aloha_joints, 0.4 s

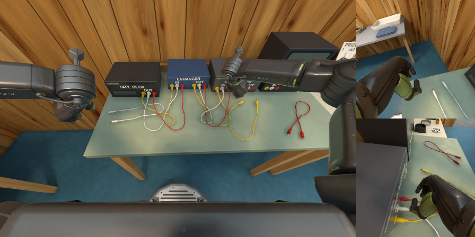R joints 98 35 -114 84 -115 84 -12, 608 -288 881, 51 8 -86, -21 -95 -21, 7, tips 17 31 106, 18 63 108, 7 43 74, -10 40 66, -21 39 60. L joints 133 55 -133 135 -103 104 -1, 385 339 979, 39 7 -92, 19 -98 0, 7, tips 17 -31 106, 18 -63 108, 6 -44 74, -10 -40 66, -22 -39 60. Torso joints 368. Base. Head 0 54. Camera 96 0 1327, 59 0 -81, 0 -100 0
[2.329, 0.951, -2.330, 2.348, -1.794, 1.813, -0.023, 0.07, 0.017, -0.031, 0.106, 0.018, -0.063, 0.108, 0.006, -0.044, 0.074, -0.010, -0.040, 0.066, -0.022, -0.039, 0.060, 1.712, 0.612, -1.997, 1.466, -2.007, 1.473, -0.202, 0.07, 0.017, 0.031, 0.106, 0.018, 0.063, 0.108, 0.007, 0.043, 0.074, -0.010, 0.040, 0.066, -0.021, 0.039, 0.060, 0.368, 0.000, 0.000, 0.000, 0.001, 0.941]

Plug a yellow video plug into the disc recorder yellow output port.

[2.329, 0.952, -2.330, 2.349, -1.794, 1.814, -0.023, 0.07, 0.017, -0.032, 0.106, 0.018, -0.063, 0.107, 0.006, -0.044, 0.074, -0.010, -0.040, 0.066, -0.022, -0.039, 0.060, 1.684, 0.506, -1.985, 1.330, -1.896, 1.680, -0.045, 0.07, 0.017, 0.031, 0.106, 0.017, 0.062, 0.108, 0.007, 0.043, 0.074, -0.010, 0.041, 0.066, -0.021, 0.039, 0.059, 0.368, 0.000, 0.000, 0.000, -0.001, 0.941]
